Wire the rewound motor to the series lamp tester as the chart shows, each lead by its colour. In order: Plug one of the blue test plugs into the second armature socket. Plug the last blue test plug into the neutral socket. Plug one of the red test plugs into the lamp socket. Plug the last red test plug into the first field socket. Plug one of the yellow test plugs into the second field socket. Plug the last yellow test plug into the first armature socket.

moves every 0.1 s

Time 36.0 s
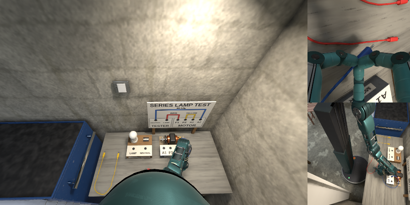C547 R527723303448584484434473571002t500490636i506504633m490506636e516641274

R497498503501499497500
R492495506503497494500
R484492510505493488500
R477488514508491483500
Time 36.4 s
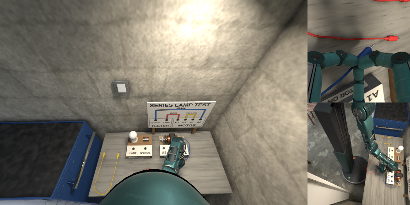C547 R522721306461591485426479564002t500490636i506504633m490506636e510643270

R470485518510489480500
R467484519512487478500i498499499m507496495
R467485520514486478500t500505497m508496495
R468486519515486479500t500506496i497498498m508495494
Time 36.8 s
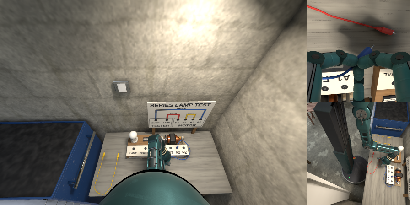C547 R510715315494600498412495546002t500490636i506503633m491505637e500646260

R470486517516486480500
R471487516517486482500
R473488514517486484500
R474489514518485485500
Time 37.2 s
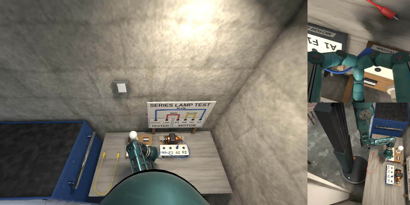C547 R499709323519595523405512528002t500490636i506503633m491505637e497646254

R475491513518484486500
R476492513519482487500
R477494513519481488500
R478497513519481488500
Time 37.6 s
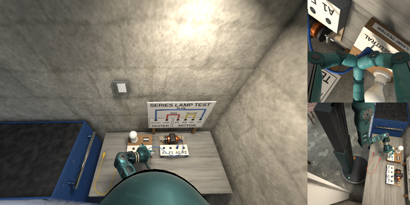C547 R489705329526580554404526508002t500490636i506503633m491505637e497647250

R480500513518482490500
R483503512516483492500
R488506509512487494500t500505497i498499500m507496495
R492508507507492496500i499499500
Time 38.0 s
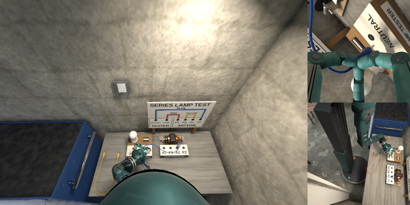C547 R483706334521564574407537494002t500490637i506503633m491505637e497647249

R496507504504496499500m506496496
R499506502
hold
R500501500
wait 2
